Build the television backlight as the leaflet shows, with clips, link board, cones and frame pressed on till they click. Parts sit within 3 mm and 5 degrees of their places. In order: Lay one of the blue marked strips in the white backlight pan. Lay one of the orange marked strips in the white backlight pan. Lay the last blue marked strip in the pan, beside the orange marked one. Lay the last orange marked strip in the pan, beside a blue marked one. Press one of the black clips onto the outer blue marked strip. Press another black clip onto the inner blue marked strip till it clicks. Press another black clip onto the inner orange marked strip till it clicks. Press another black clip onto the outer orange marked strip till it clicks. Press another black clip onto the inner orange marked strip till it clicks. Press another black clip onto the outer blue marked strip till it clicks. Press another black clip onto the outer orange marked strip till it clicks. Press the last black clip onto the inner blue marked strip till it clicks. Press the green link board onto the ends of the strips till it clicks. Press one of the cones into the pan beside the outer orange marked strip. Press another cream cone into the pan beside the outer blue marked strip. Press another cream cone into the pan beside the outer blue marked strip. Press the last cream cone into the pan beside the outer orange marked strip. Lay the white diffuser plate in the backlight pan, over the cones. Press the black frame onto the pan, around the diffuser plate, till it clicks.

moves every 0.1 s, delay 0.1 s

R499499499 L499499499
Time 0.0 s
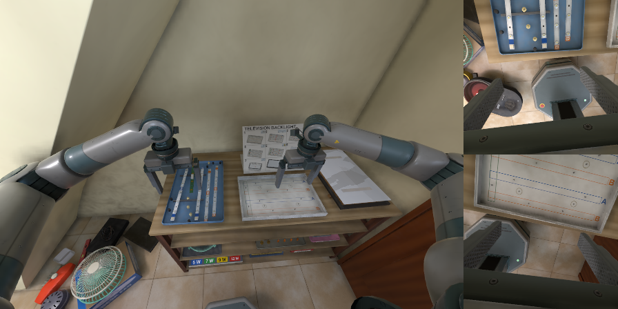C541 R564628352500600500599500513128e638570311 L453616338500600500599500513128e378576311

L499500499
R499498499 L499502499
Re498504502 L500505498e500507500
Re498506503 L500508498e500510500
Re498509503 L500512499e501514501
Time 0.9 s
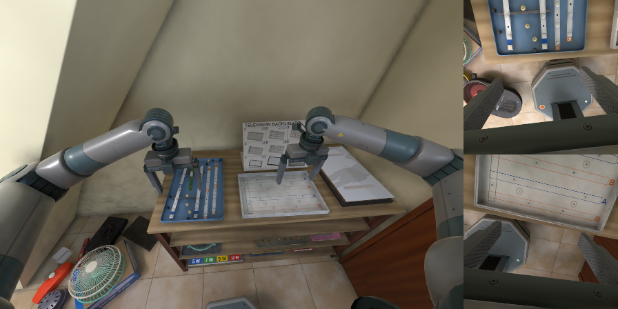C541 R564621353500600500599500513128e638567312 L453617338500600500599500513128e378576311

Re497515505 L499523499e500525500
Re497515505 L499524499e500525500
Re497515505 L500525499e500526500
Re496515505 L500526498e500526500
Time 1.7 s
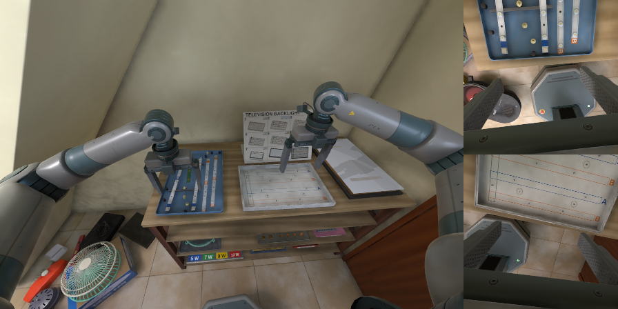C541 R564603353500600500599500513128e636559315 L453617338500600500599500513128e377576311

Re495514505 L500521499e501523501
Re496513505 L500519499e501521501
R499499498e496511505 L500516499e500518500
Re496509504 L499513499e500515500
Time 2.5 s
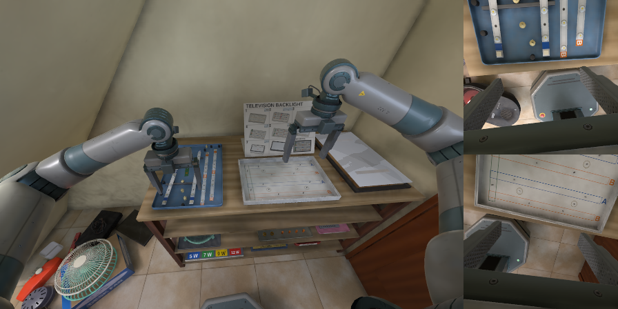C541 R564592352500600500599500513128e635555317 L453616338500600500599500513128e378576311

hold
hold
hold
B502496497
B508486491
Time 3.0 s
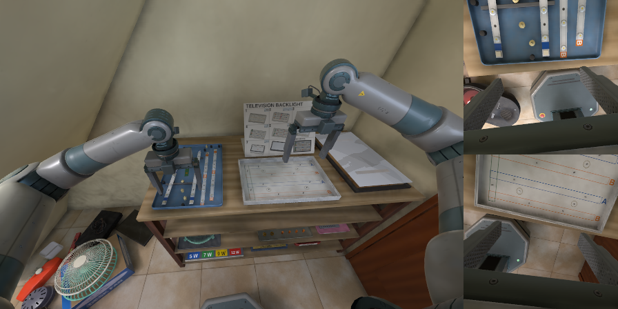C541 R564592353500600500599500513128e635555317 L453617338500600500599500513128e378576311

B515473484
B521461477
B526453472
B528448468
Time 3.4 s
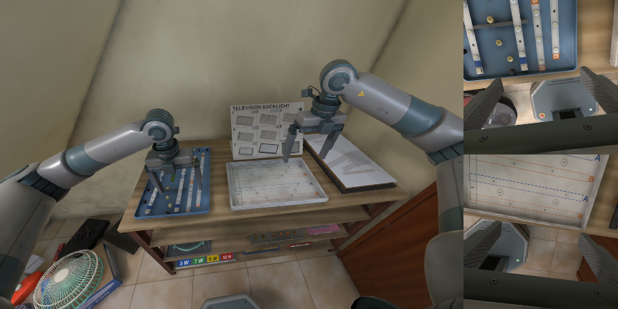C541 R565592353500600500599500513128e635555317 L454617339500600500599500513128e379577312

B529447467
L498498497 B527449469
B524455472
B520463477
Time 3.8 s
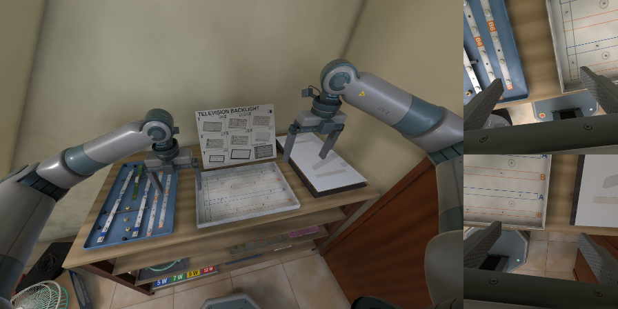C541 R564592352500600500599500513128e634555316 L453617338499600500599501513128e377576310

B514474483
B507487491
hold
hold
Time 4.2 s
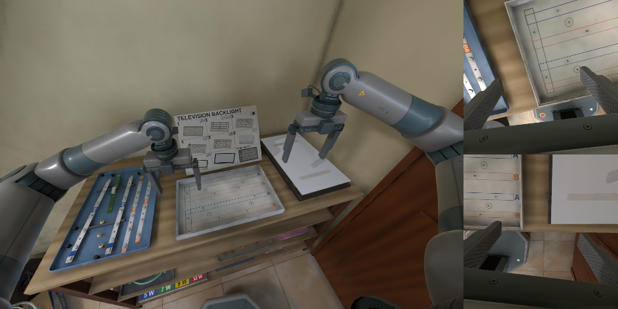C541 R563592352500600500599501513128e633555316 L452617337499600500599501513128e376576310

hold
hold
hold
hold
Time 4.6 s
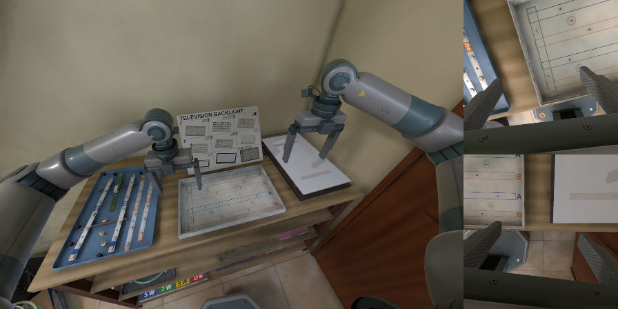C541 R564592353500600500599500513128e635555317 L453617338500600500599500513128e378576311

hold
hold
R504504510e501495499 L484503498500499500460e485490491
R510510524e502489498 L470507498500499500460e468479480
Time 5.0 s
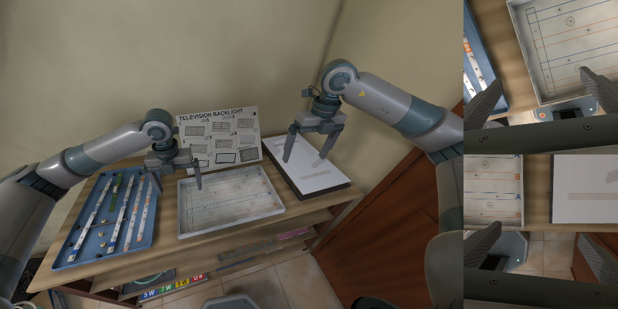C541 R564592353500600500599500513128e635555317 L453617338500600500599500513128e378576311

R517516539e501489499 L452512497500498500460e453469467
R519519547e497497503 L442514497500497500460e450473459
R522522552 L436515497500497499460e453483454
R523524554 L435516496500497499460
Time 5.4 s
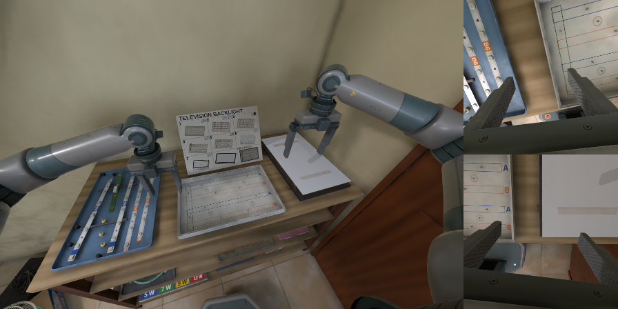C541 R571599369500600499599500513128e635553317 L434622338500600500599500516088e360566298

R523524554 L435516496500497500500
R523523553 L434516496500497501460
R521521547 L434516497501497501478
R518517539 L435516496501497500500
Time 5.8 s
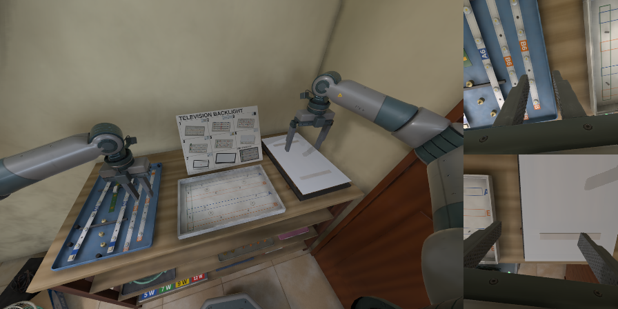C541 R578607385499600499599501513128e632555320 L414627337500600499598500519026e350566284

R511510524 L436516497501497500500
R505504511 L440517496500497500500
L454521497
L470523497
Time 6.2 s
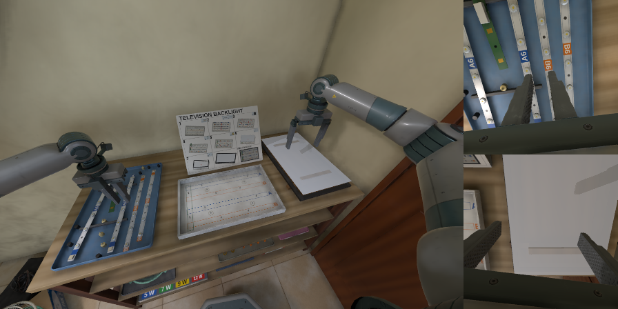C541 R582610394500600499599500513128e628557323 L390634336501600500597499523025e341567266

L486517499500499501500
hold
hold
R500499499
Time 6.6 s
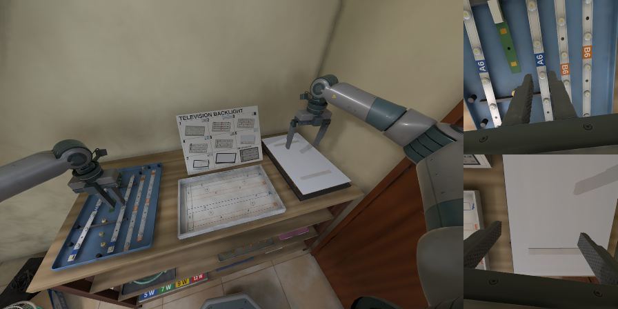C541 R582610394500600500599500513128e628557323 L386639336500600500597500524025e340568264

L500499498
hold
hold
R500498499
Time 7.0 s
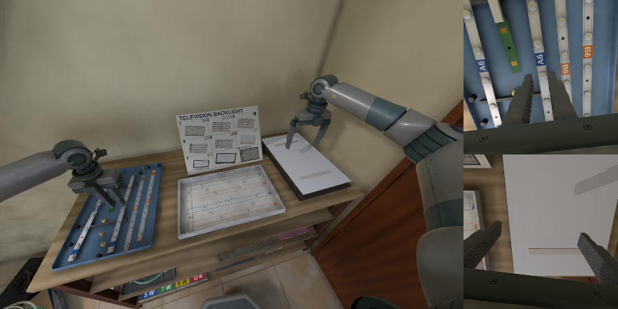C541 R582610394500600500599500513128e628557323 L386639336500600500597500524025e340568264

L501498499
R500498498
hold
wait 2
R501499499 L501508499
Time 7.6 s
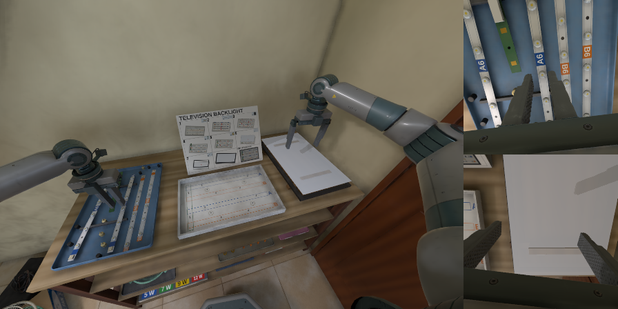C541 R582610394500600500599500513128e628557323 L386638336500600500597500524025e340568264

L502516499
L501522499
R500499499 L500521500500500500500
L500514499
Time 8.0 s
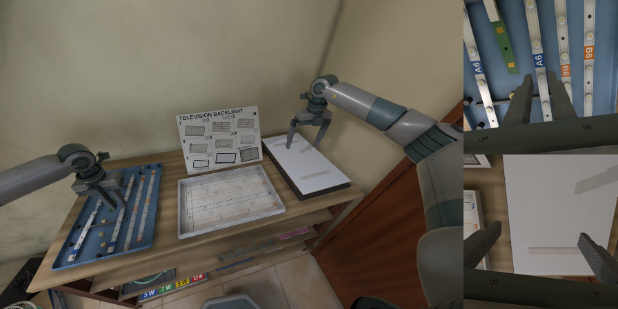C541 R582610394500600500599500513128e628557323 L387644336500600500597500524025e341571265

hold
hold
hold
L500499499500500500483
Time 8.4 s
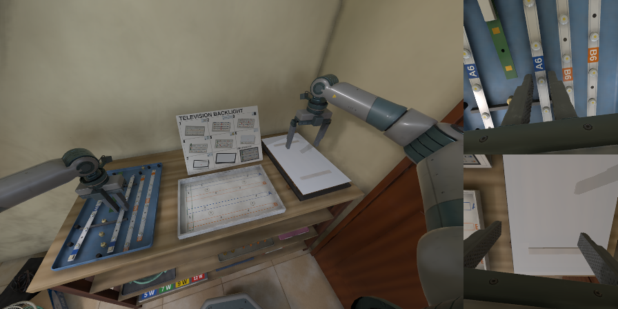C541 R582610394500600500599500513128e628557323 L387647336500600499597500524025e341572265

hold
hold
hold
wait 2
L501485499
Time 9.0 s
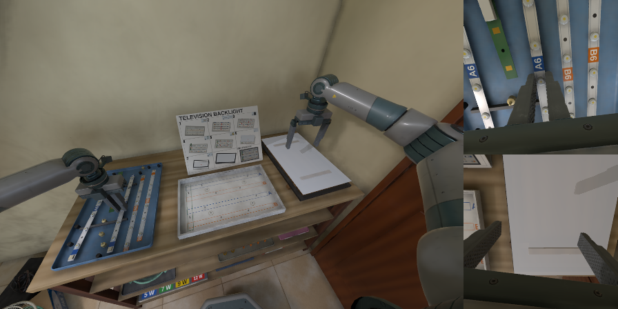C541 R582610394500600500599500513128e628557323 L387647336500600499597500524015e341571265

L503471498500501500500
L511463494500505500500
L522467488500510500500
L535478485500516500496
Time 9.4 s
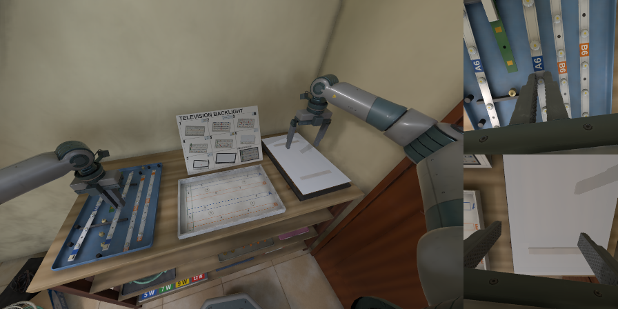C541 R582610394500600500599500513128e628557323 L390637334500600500598500519012e341568265

L544489485500520500500
L550496491500522500500
L553499498500523500500
L554500504500522500500
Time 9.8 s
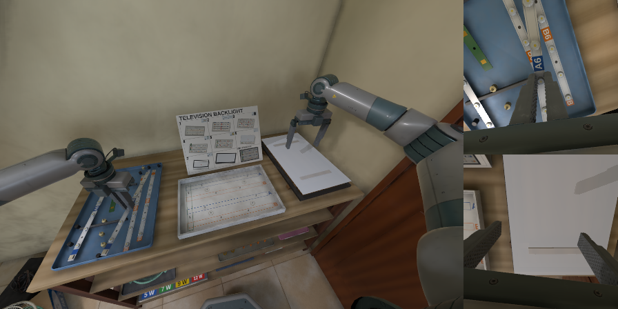C541 R582610394500600500599500513128e628557323 L406634331500600500600500493012e344570273

L554500506500522499500e527507544
L554499507500522499500e529506544
L554499507500523499500e532506544
L554499507500523499500e534506543
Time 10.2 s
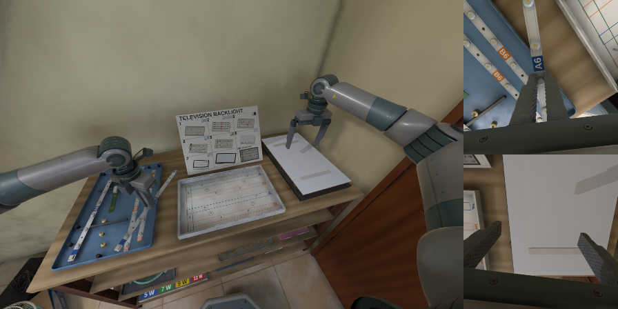C541 R582610394500600500599500513128e628557323 L425634334500600500594500466012e354573288

L554499507500522500500
L553499508501522500500
L553499508501522499500
L553499507501522499500
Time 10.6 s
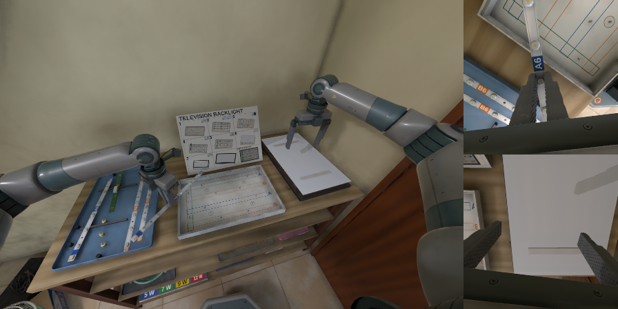C541 R582611394500600500599500513128e628557323 L442634336500600500583500445012e363574299

L553499507500522499500
L553499507500522500500
L554499507501522500500
L554498507501523499500
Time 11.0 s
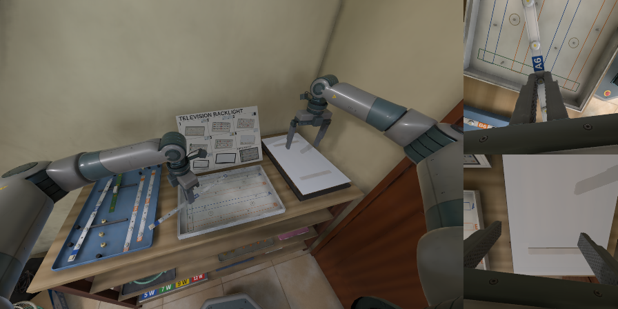C541 R582611393500600500599500513128e628557323 L461634339500600499565500424012e378576312

L553499507501523499500
L553499507500522499500
L552500507501521499500
L545504506501520499500
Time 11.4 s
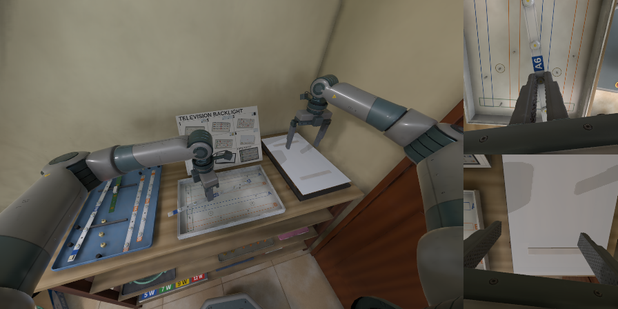C541 R582611393500600500599500513128e628557323 L482634342500600500539500408012e400576323

L536509505501517500500
L523517503501511500500e524505507
L513522501
L505517500
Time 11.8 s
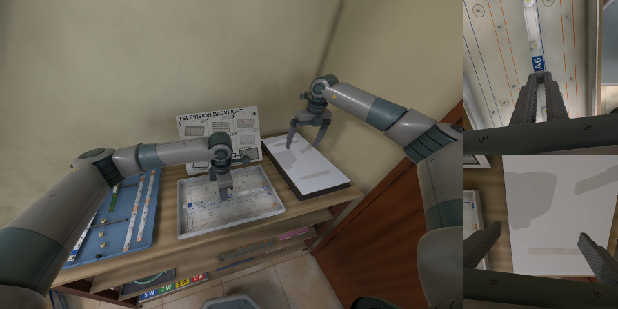C541 R582610393500600500599500513128e628557323 L492640343500600500524500403012e409577326

L501509499500500499500
hold
hold
hold
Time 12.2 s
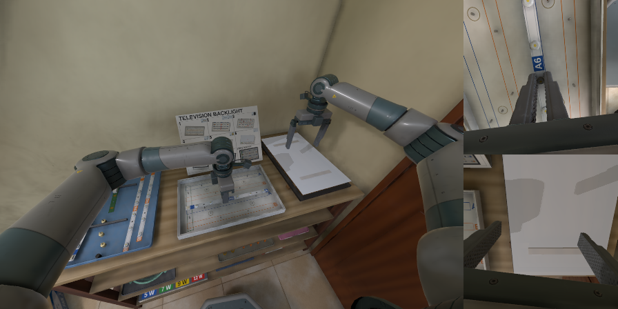C541 R582610393500600500599500513128e628557323 L493642343500600500524500403012e409578326

L499505499
L499510499
L499513499
L500512500
L500511499
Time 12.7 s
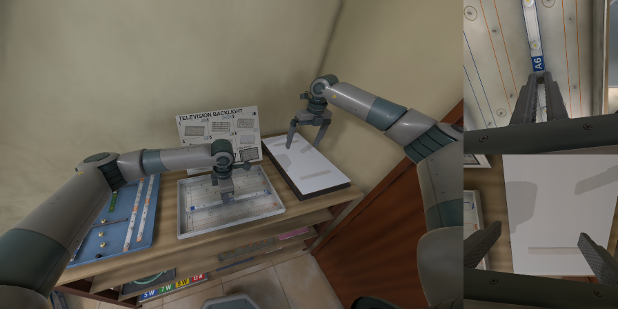C541 R582610393500600500599500513128e628557323 L493645343500600500524500403012e409581325

L500509499
L499505499
L499502499
hold
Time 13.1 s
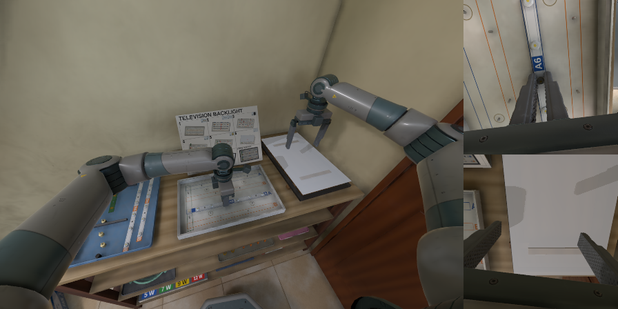C541 R582610393500600500599500513128e628557323 L493649344500600500524500403012e409582325

hold
hold
L499499499500499500512
hold
hold
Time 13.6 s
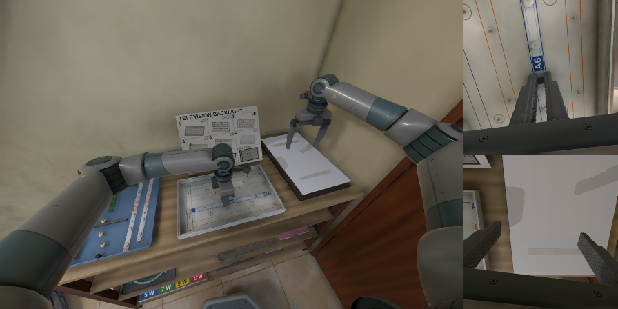C541 R582610393500600500599500513128e628557323 L493649344500600500524500403014e410582325

hold
L500491499
L500476499
L495464499500503500500
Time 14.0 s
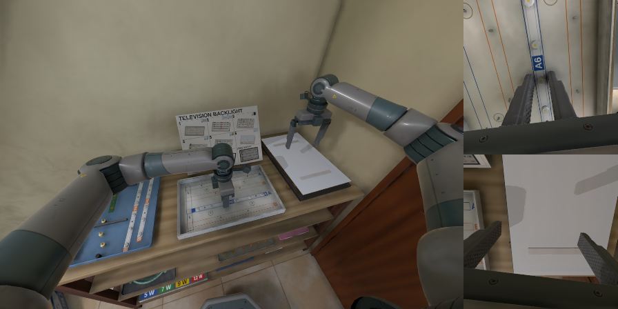C541 R582610393500600500599500513128e628557323 L493646344500600500525500403024e410581325

L486460500500507500500
L475467501500512500500
L466480503500517500500
L460491503500521500500
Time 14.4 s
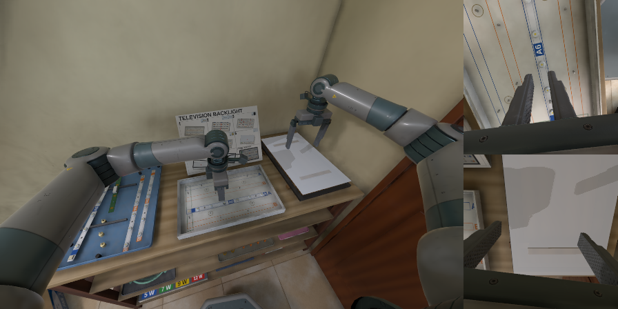C541 R582610393500600500599500513128e628557323 L486635344500600500512500401024e403574325

L457497503500523500500
L456499503500523499500
L456499504500523500500
L455499504500523500500
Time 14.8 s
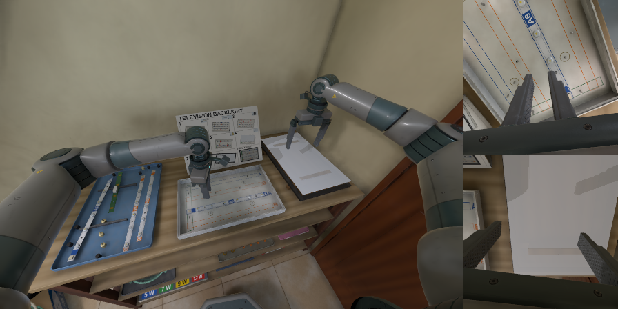C541 R582610393500600500599500513128e628557323 L471634346501600500484500401024e390572319

L456499504500523500500
L455499503500523500500
L456499503500523500500
L455499503500523500500e469490479
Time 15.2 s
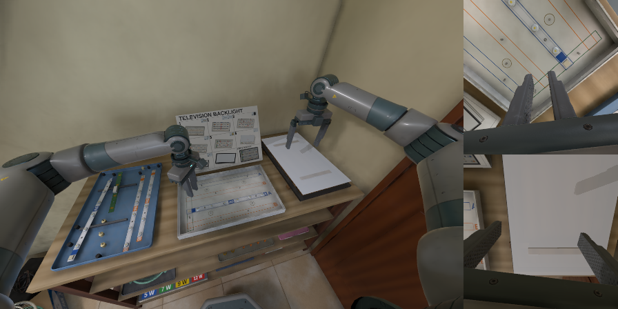C541 R582610393500600500599500513128e628557323 L458634348501600500461500408024e380570314

L456499503500523500500e471491479
L455499504500523500500
L456500503500523500500
L455500504500523500500
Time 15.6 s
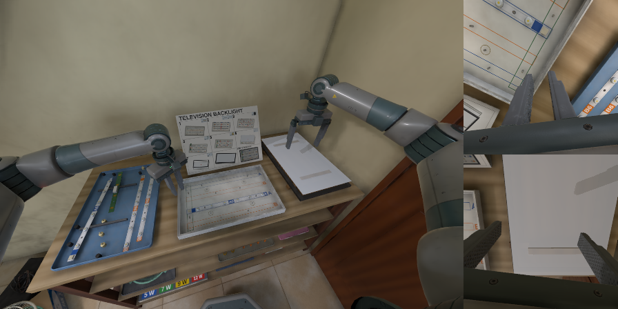C541 R582610393500600500599500513128e628557323 L440634350501600499434500425024e367567305

L456499503500523500500
L456499503500524500500
L456499503500524500500
L456499504501523500500
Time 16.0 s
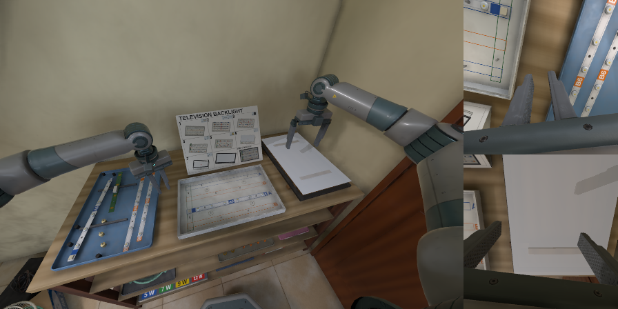C541 R582610393500600500599500513128e628557323 L425634351501600498415500447024e359565297

L456499504501523500500
L459502503500522500500
L465506503500521501500
L474513502500516501500
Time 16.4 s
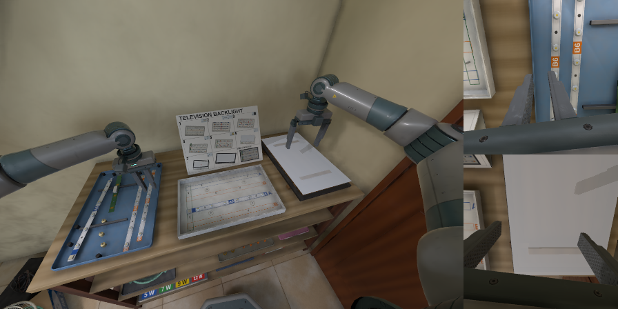C541 R582610394500600500599500513128e628557323 L412634353501600498405501469024e354565291

L482520501e497504495
L490520500
L495513499
hold
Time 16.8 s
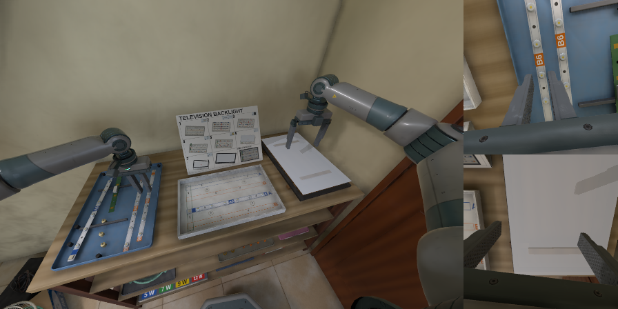C541 R582610394500600500599500513128e628557323 L406641353500600498402500479024e353566288

hold
hold
L501507500501500500500
L501515500502500500500
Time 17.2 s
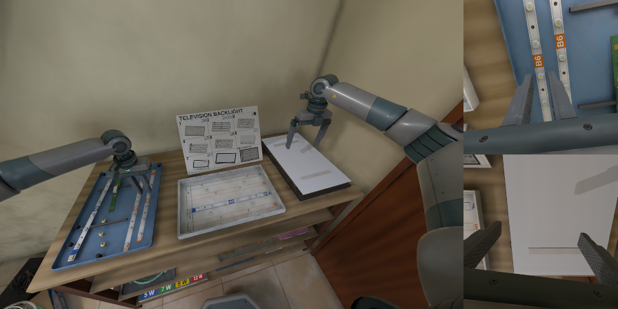C541 R582610394500600500599500513128e628557323 L405642353500600499402500479024e352566288

L501521500
L500520499
L500513499
L500506499
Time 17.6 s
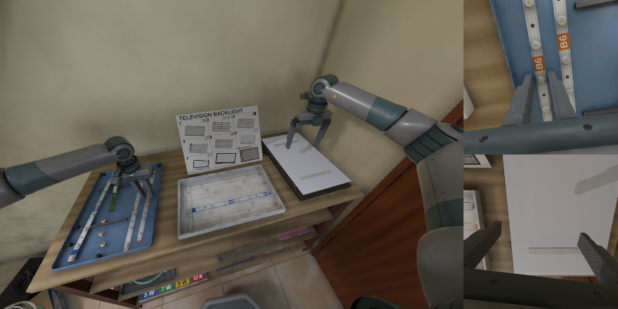C541 R582610394500600500599500513128e628557323 L406649354500600500402500479024e353570287

L500501499
hold
L500499499500500500484
hold
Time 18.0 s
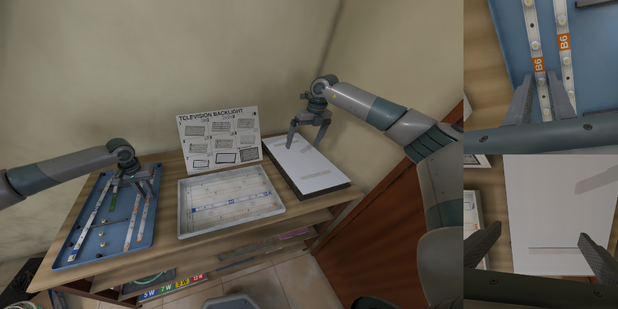C541 R582610394500600500599500513128e628557323 L406649354500600500402500479019e353570287

hold
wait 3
L500484499
L501469499501499500500
L508458500501496500500
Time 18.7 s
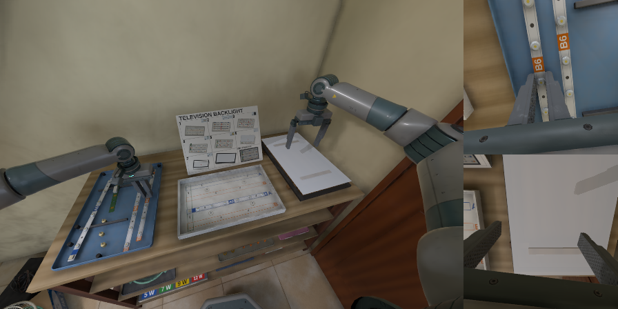C541 R582610393500600500599500513128e628557323 L406645353500600500402500479015e352568287

L516459500500492500500
L527471500499486500500
L534484501499481500500
L540494502500478500500
